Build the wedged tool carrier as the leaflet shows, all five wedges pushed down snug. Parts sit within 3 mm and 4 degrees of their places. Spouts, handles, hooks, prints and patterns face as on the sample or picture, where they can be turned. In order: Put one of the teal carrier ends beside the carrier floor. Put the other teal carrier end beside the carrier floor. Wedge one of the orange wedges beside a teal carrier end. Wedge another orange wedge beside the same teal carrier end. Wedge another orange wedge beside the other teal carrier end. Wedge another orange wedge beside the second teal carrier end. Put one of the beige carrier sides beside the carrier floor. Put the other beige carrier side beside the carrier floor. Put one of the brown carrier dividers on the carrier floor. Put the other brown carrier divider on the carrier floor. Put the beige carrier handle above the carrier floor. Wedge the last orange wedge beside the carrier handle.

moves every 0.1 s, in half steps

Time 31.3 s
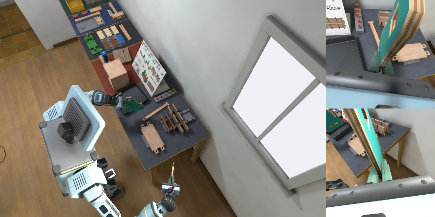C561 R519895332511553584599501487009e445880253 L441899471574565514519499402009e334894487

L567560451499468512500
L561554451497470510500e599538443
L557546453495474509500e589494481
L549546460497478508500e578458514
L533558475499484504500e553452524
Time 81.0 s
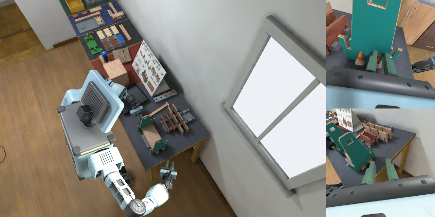C561 R518904360517547587598500481027e468826272 L461928450544542421413500451018e371878521

L500492500492500497500
hold
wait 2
L500500500500500500482
hold
hold
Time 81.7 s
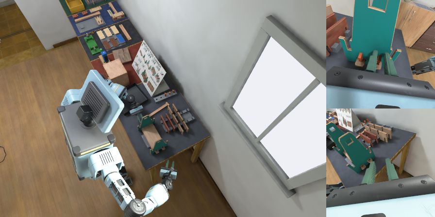C561 R518904360517547587598500481027e468826272 L461927450545540420413500451018e370879521

hold
hold
hold
L500502500
L501508498
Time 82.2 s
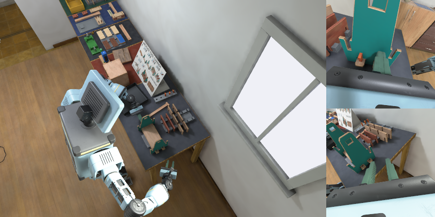C561 R518904360517547587598500481027e468826272 L461927450545540420413500451000e370879521

L501508498
hold
hold
L498502499
hold
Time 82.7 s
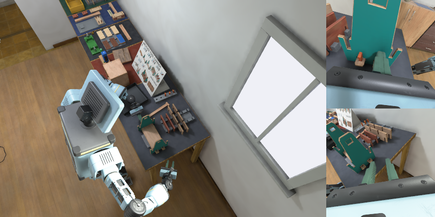C561 R518904360517547587598500481027e468826272 L461929450545540420413500451000e370880520

L500506500
L500514500
L500520500
L498526499
L498532499
